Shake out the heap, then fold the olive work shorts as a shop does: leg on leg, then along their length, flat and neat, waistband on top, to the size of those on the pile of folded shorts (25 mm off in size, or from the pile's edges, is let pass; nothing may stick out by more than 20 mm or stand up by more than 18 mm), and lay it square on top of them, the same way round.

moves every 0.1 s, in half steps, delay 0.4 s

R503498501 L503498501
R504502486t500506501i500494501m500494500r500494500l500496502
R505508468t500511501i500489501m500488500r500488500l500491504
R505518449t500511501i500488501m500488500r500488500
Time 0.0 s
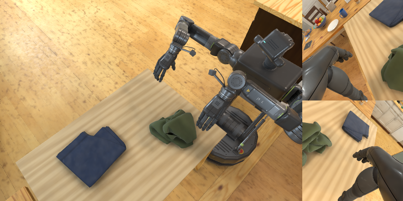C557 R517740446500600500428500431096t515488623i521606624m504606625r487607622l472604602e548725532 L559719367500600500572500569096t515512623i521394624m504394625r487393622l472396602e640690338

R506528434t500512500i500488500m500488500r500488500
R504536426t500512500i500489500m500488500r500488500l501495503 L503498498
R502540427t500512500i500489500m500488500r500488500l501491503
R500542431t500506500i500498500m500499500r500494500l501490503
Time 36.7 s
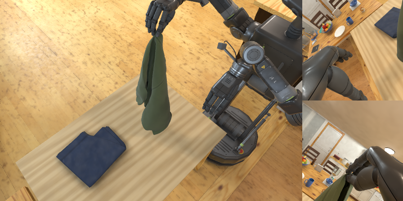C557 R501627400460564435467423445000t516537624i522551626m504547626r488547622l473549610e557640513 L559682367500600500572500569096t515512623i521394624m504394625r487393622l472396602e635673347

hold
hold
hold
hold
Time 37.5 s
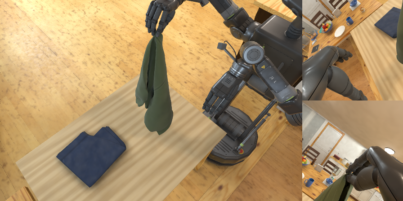C557 R501627400460564435467423445000t516537624i522551626m504547626r488547622l473549610e557640513 L559682367500600500572500569096t515512623i521394624m504394625r487393622l472396602e635673347

hold
hold
hold
hold
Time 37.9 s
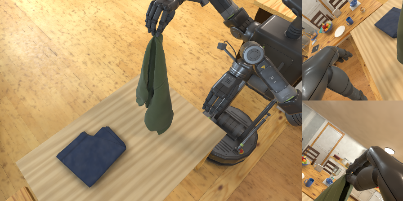C557 R501627400460564435467423445000t516537624i522551626m504547626r488547622l473549610e557640513 L559682367500600500572500569096t515512623i521394624m504394625r487393622l472396602e635673347

hold
hold
hold
hold
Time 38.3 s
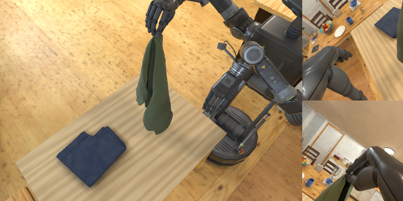C557 R501627400460564435467423445000t516537624i522551626m504547626r488547622l473549610e557640513 L559682367500600500572500569096t515512623i521394624m504394625r487393622l472396602e635673347

hold
hold
hold
hold
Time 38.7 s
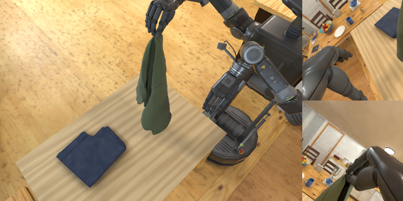C557 R501627400460564435467423445000t516537624i522551626m504547626r488547622l473549610e557640513 L559682367500600500572500569096t515512623i521394624m504394625r487393622l472396602e635673347

hold
hold
hold
hold
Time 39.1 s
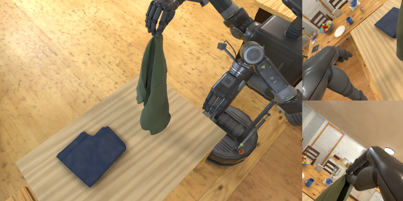C557 R501627400460564435467423445000t516537624i522551626m504547626r488547622l473549610e557640513 L559682367500600500572500569096t515512623i521394624m504394625r487393622l472396602e635673347

hold
hold
hold
hold
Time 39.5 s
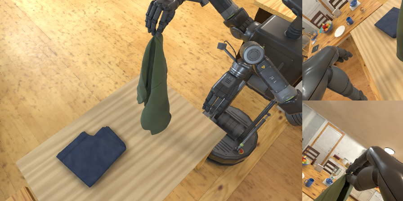C557 R501627400460564435467423445000t516537624i522551626m504547626r488547622l473549610e557640513 L559682367500600500572500569096t515512623i521394624m504394625r487393622l472396602e635673347

hold
hold
hold
hold
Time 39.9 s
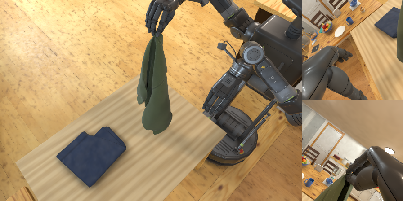C557 R501627400460564435467423445000t516537624i522551626m504547626r488547622l473549610e557640513 L559682367500600500572500569096t515512623i521394624m504394625r487393622l472396602e635673347

hold
hold
hold
hold
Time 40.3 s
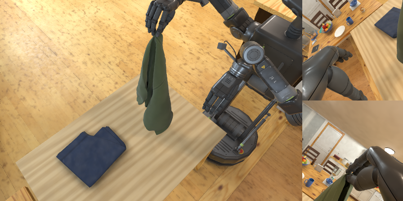C557 R501627400460564435467423445000t516537624i522551626m504547626r488547622l473549610e557640513 L559682367500600500572500569096t515512623i521394624m504394625r487393622l472396602e635673347

hold
hold
hold
hold
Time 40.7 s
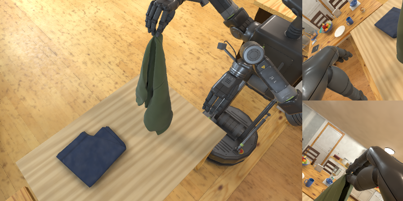C557 R501627400460564435467423445000t516537624i522551626m504547626r488547622l473549610e557640513 L559682367500600500572500569096t515512623i521394624m504394625r487393622l472396602e635673347

hold
hold
hold
hold
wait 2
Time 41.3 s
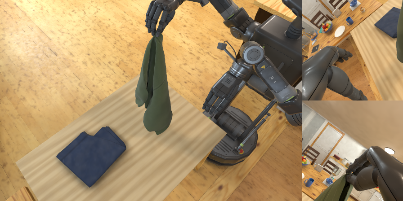C557 R501627400460564435467423445000t516537624i522551626m504547626r488547622l473549610e557640513 L559682367500600500572500569096t515512623i521394624m504394625r487393622l472396602e635673347

hold
hold
hold
hold
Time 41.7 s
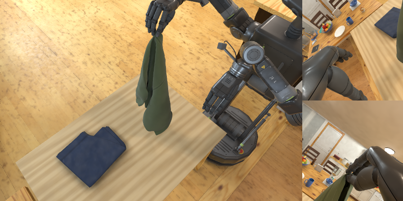C557 R501627400460564435467423445000t516537624i522551626m504547626r488547622l473549610e557640513 L559682367500600500572500569096t515512623i521394624m504394625r487393622l472396602e635673347

hold
hold
hold
hold
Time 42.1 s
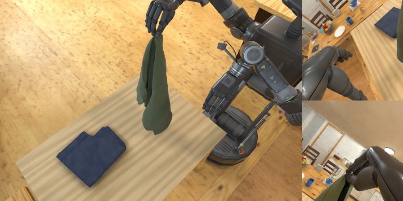C557 R501627400460564435467423445000t516537624i522551626m504547626r488547622l473549610e557640513 L559682367500600500572500569096t515512623i521394624m504394625r487393622l472396602e635673347

hold
hold
hold
hold
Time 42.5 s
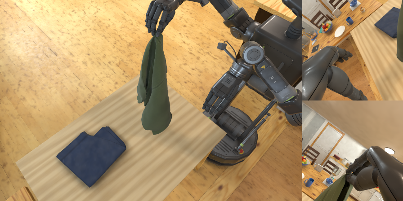C557 R501627400460564435467423445000t516537624i522551626m504547626r488547622l473549610e557640513 L559682367500600500572500569096t515512623i521394624m504394625r487393622l472396602e635673347

hold
hold
hold
hold
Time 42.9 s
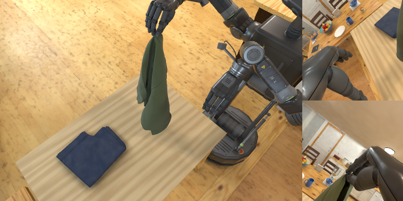C557 R501627400460564435467423445000t516537624i522551626m504547626r488547622l473549610e557640513 L559682367500600500572500569096t515512623i521394624m504394625r487393622l472396602e635673347

hold
hold
hold
hold
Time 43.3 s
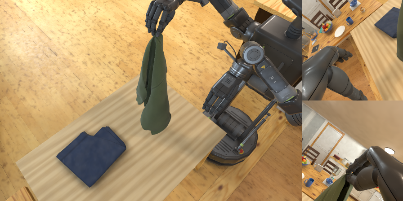C557 R501627400460564435467423445000t516537624i522551626m504547626r488547622l473549610e557640513 L559682367500600500572500569096t515512623i521394624m504394625r487393622l472396602e635673347

hold
hold
hold
hold
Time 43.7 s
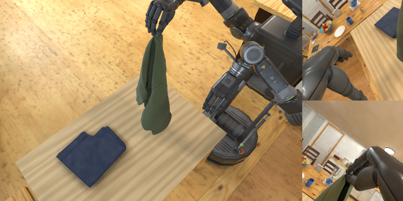C557 R501627400460564435467423445000t516537624i522551626m504547626r488547622l473549610e557640513 L559682367500600500572500569096t515512623i521394624m504394625r487393622l472396602e635673347

hold
hold
hold
hold
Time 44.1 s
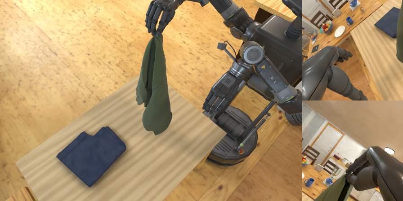C557 R501627400460564435467423445000t516537624i522551626m504547626r488547622l473549610e557640513 L559682367500600500572500569096t515512623i521394624m504394625r487393622l472396602e635673347

hold
hold
hold
hold
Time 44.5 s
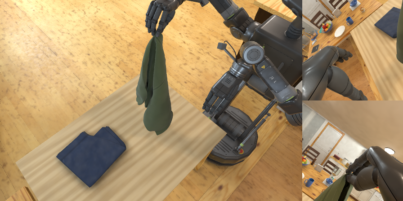C557 R501627400460564435467423445000t516537624i522551626m504547626r488547622l473549610e557640513 L559682367500600500572500569096t515512623i521394624m504394625r487393622l472396602e635673347

hold
hold
hold
hold
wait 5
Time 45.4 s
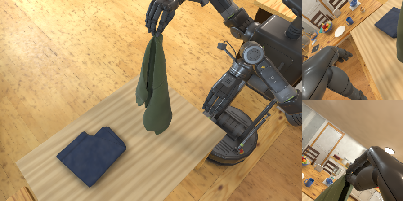C557 R501627400460564435467423445000t516537624i522551626m504547626r488547622l473549610e557640513 L559682367500600500572500569096t515512623i521394624m504394625r487393622l472396602e635673347

hold
hold
hold
hold
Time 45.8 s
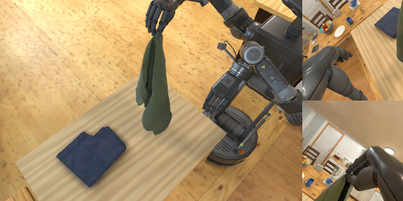C557 R501627400460564435467423445000t516537624i522551626m504547626r488547622l473549610e557640513 L559682367500600500572500569096t515512623i521394624m504394625r487393622l472396602e635673347

hold
hold
hold
hold
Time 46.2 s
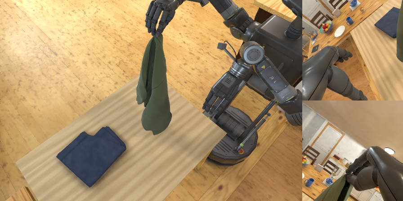C557 R501627400460564435467423445000t516537624i522551626m504547626r488547622l473549610e557640513 L559682367500600500572500569096t515512623i521394624m504394625r487393622l472396602e635673347

hold
hold
hold
R504498500501504497500 L507502501503498505500t500495501i500505501m500505500r500505500l500503502
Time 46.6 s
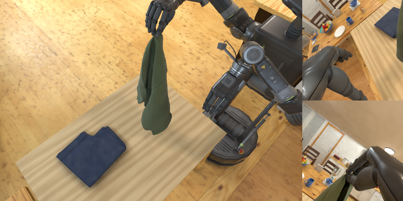C557 R501627400460564435467423445000t516537624i522551626m504547626r488547622l473549610e557640513 L559682367500600500572500569096t515512623i521394624m504394625r487393622l472396602e635673347

R504500500502508496500 L508508502505494509500t500490501i500510501m500511500r500511500l500508504e514508485
R503500498504512495500 L513516502508492514500t500489501i500512501m500512500r500512500l500509505e520504479
R502502499506514494500e519474489 L515518503510490517500t500489500i500511500m500512500r500512500l501508504e528504472
R501504497505516493500 L514522504511490519500t500489501i500505501m500502500r500506500e532506471
R502500499505518493500 L512516505511490519500t500499500i500501500m500501500r500501500l500499500e529502474
R500508500505518493500e513482486 L513524506510488517500t500495500i500502500m500502500r500501500l500502501e528506477
R498502501506516494500e507490484 L513522506511488519500t501480499i500510500m500507500e525512479
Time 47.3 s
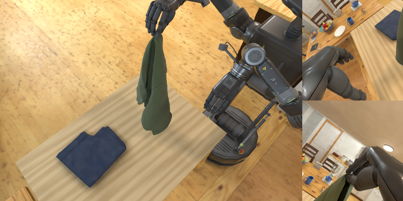C557 R500628400458567438461426446000t516537624i522551626m504547626r488547622l473549610e560637511 L560684367493600504569502572081t515501624i521406626m504405625r488405622l472404606e639674342

R497506499505516493500 L515522505511488519500t499500500i500499500m500502500l500501500
R499500498505518493500e503488482 L514520504511490519500t500505500i500498500m500501500l500501500
R501504497505518493500 L514522504510490517500i500496499m500499500
R501504497506516494500e499494482 L514522504510490517500
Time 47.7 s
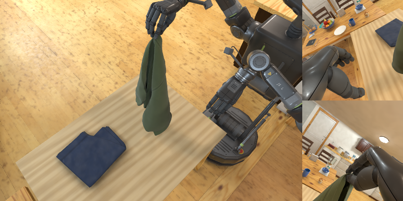C557 R500630400455571446451430449000t516537624i522551626m504547626r488547622l473549610e563632509 L561689369479597510563506578069t515494625i521411626m504409625r488409622l472406608e645675337

R500504500506516494500 L513522506511488519500
R500504500505516493500e500496479 L513522506511488519500
R501502497505518493500e498496476 L513522506511490519500
R499502498505518493500 L513522506510490517500
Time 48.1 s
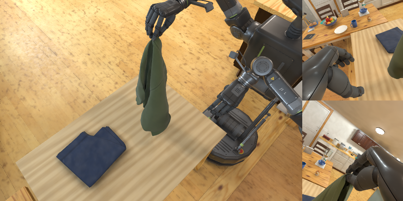C557 R498631400453575454441434453000t516537624i522551626m504547626r488547622l473549610e564630505 L563694370466593515556508583068t515494625i521411625m504411625r488410622l473412609e649682334

R499502498505516493500e498494476 L513522506510488517500
R500504500506516494500 L515522505511488519500
R500504500506516494500e497498474 L513522506511490519500
R501504497505516493500 L513524506511490519500
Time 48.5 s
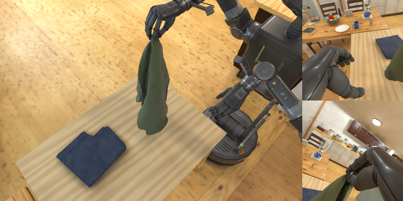C557 R497633400452580464431440459000t516537624i522551626m504547626r488547622l473549610e564628500 L564699371451585519547508588069t515495625i521411625m504411625r488410622l473412609e651689331

R499504498505516493500e495498471 L512524505508488518500
R499502498505518493500 L512522505508488518500
R499502498505518493500e488504470 L513522506511490519500
R499504498506516494500e479516471 L513524506511490519500
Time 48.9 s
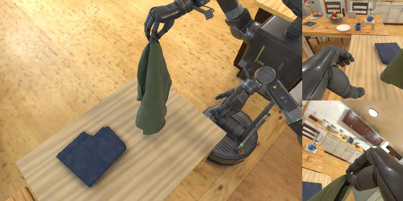C557 R496635400453584472424445465000t516537624i522551626m504547626r488547622l473549610e564628495 L566703373438576520539507592069t515495625i521411625m504411625r488410622l473412609e654696330

R499504498506516494500e471524468 L513524506511490519500
R499504498505516493500e471526466 L511524507511488519500
R498502497505516493500e468530463 L511522507511488519500e508550509
R499504498505516493500e464536461 L511522507510490517500
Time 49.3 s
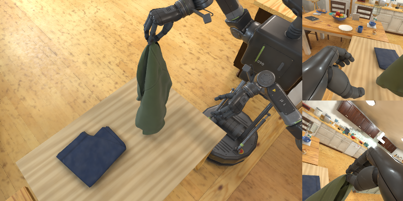C557 R495636400454586480418450472000t516537624i522551626m504548626r488547622l473549610e561629490 L567707373429567520532505595069t515495625i521411625m504411625r488410622l473412609e656704330

R499504498504514495500e469536465 L510518506508492514500
R500502500502510496500e475530473 L509514504506494510500
R503498501
hold
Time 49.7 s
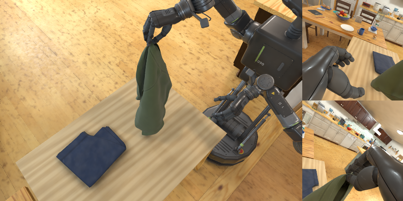C557 R494638400457589488413455479000t516537624i522551626m504548626r488547622l473549610e555635482 L569712375419556519524502597069t515495625i521411625m504411625r488410622l473412609e658713332

hold
hold
hold
hold
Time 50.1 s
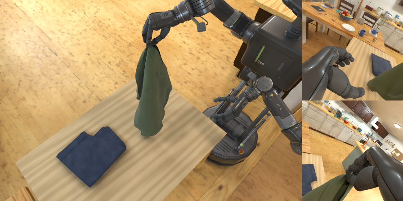C557 R494639400458591492411458484000t516537624i522551626m504548626r488547622l473549610e552638479 L569715375415550518520500598069t515495625i521411625m504411625r488410622l473412609e659716332

hold
L504496500
hold
hold
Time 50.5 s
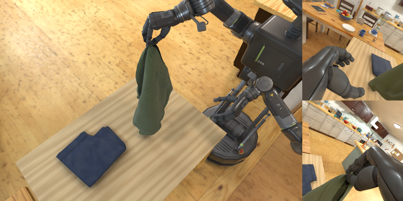C557 R494639400458591492411458484000t516537624i522551626m504548626r488547622l473549610e552638479 L569715376415550518520500598069t515495625i521411625m504411625r488410622l473412609e659716332

hold
hold
hold
hold
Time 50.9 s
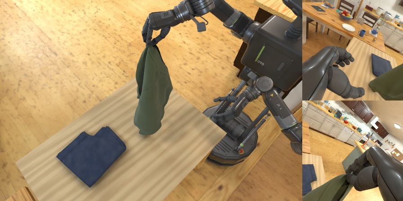C557 R494639400458591492411458484000t516537624i522551626m504548626r488547622l473549610e552638479 L570714375415550518520500598069t515495625i521411625m504411625r488410622l473412609e659716332

hold
L504498500
hold
hold
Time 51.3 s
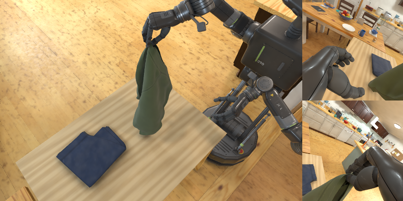C557 R494639400458591492411458484000t516537624i522551626m504548626r488547622l473549610e552638479 L570714375415550518520500598069t515495625i521411625m504411625r488410622l473412609e659716332

R504508500 L506504499498498501500
R504522500 L511510499
R504538500 L517516497500498500500
R504542500 L520520498501498502500
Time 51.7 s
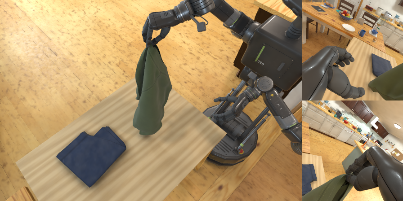C557 R494639400458591492411458484000t516537624i522551626m504548626r488547622l473549610e552638479 L570714375415550518520500598069t515495625i521411625m504411625r488410622l473412609e659716332

R506542499 L520522498
R506538499e486520508 L520522498500498500500
R508534498 L520522495
R508528498 L521522497500496500500
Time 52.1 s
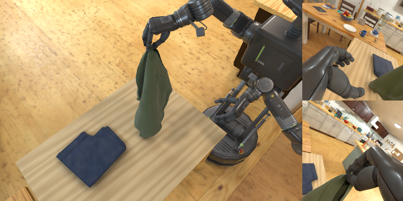C557 R494647400458590492411457484000t516537624i522551626m504548626r488547622l473549610e550641482 L572718375415550516519500598069t515495625i521411625m504411625r488410622l473412609e661718332

R511518496502498499500 L520522495
R514514492502494499500 L521522497e519508496
R521510488500492500500 L521524497500498500500e519506496
R528510484500492500500 L520522498
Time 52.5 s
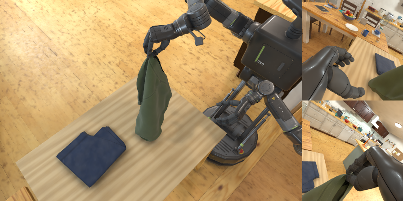C557 R494654400458590492411457484000t516537624i522551626m504548626r488547622l473549610e548644483 L576723374415550515517500599069t515495625i521411625m504411625r488410622l473412609e665722332

R536506479500492500500 L519522496500496500500
R541506474500490500500 L519522496
R544504473499490498500 L520522495
R546504472499492498500 L521524497500498500500
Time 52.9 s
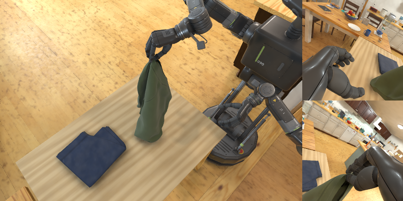C557 R498657397459591490412458479000t516537624i522551626m504548626r488547622l473549610e547645484 L579728373414550513516500599069t515495625i521411625m504411625r488410622l473412609e669724331

R544502473500492500500 L521524497
R541504474500490500500 L520522498500498500500
R539504475500490500500 L519522496500496500500
R537504476500490500500e499502487 L519522496
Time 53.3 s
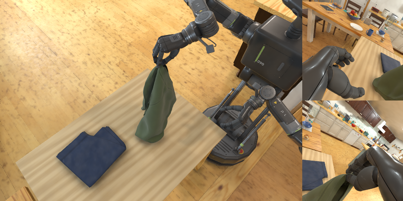C557 R507660391460591487413458473000t516537624i522551626m504548626r488547622l473549610e548644482 L583733372414550512514500599069t515495625i521411625m504411625r488410622l473412609e673727332

R535502477500490500500 L515518498e523522508
R534502478500492500500 L511510499e519524510
R535500476500492500500 L507504501e511516507
R535502476500490500500
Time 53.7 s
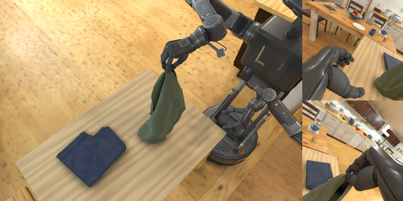C557 R513661386461591485415458468000t516537624i522551626m504548626r488547622l473549610e548643479 L586738372414550510512500599069t515495625i521411625m504411625r488410622l473412609e677729332

R535502476500490500500e491514480
R534502478500490500500e472548467
R522500485e472550472
R507500496499498498500e486528487
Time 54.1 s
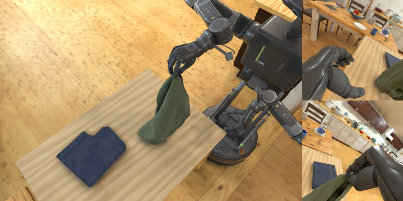C557 R519662381462591483417458463000t516537624i522551626m504547626r488547622l473549610e549643477 L587739371414550510512500599069t515495625i521411625m504411625r488410622l473412609e680733333

hold
hold
hold
hold
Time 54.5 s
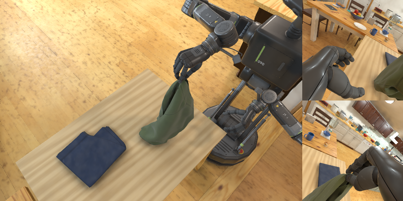C557 R524663377463591481419458459000t516537624i522551626m504547626r488547622l473549610e544650472 L587739371414550510512500599069t515495625i521411625m504411625r488410622l473412609e680732333

R503496501
hold
hold
hold
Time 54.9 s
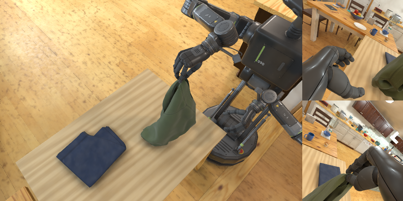C557 R524663378463591481419458459000t516537624i522551626m504547626r488547622l473549610e544650472 L588739371414550510512500599069t515495625i521411625m504411625r488410622l473412609e680732333

L502498503
R502496503
hold
hold
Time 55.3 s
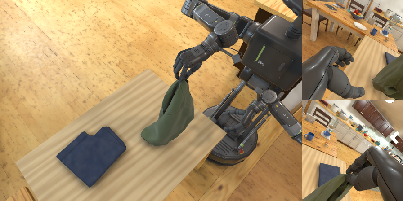C557 R524663378463591481419458459000t516537624i522551626m504547626r488547622l473549610e544650472 L587739371414550510512500599069t515495625i521411625m504411625r488410622l473412609e680732333

hold
hold
hold
hold
